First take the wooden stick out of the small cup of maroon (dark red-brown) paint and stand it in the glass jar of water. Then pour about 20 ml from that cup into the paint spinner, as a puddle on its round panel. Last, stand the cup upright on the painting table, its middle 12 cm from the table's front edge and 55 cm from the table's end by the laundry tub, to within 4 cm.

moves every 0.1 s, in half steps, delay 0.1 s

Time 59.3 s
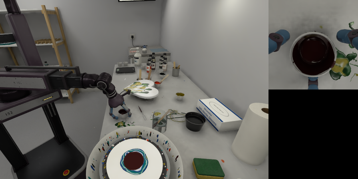C528 R479630411533594513488518402078t500453646i541524646m459523647e434573406

R500484500e500484500
R500468500e500468500
R498452499e497456500
R498438499e494448498
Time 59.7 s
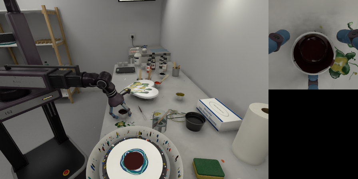C528 R479627411533594513488518402078t500453646i541524646m459523647e434568406

R500430500e491444498
R500430500e494444498
R500432500e496444499
R500434500e498444499
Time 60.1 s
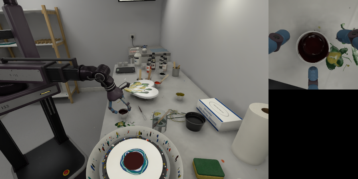C528 R479617411534593514489518402078t500453646i541524646m459523647e433558406

R500434500e500444500
R500436500e500444500
R500444500e504444501
R500458500e506454502
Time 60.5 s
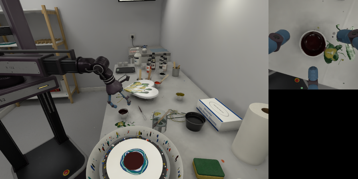C528 R479607411534593513489518402078t500453646i541524646m459523647e433548406

hold
hold
hold
R500500500
